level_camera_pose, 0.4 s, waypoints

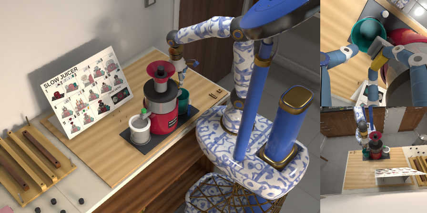R 90 1213 1354, 9 100 2, -66 7 -74, 42, tips 0 -36 146, 22 12 147, -23 12 147. Base. Camera 1433, 0 72 70, 100 0 0
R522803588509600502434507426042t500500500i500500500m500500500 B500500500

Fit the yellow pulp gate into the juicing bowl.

R522804588509600502434507425027i492499497m508499498
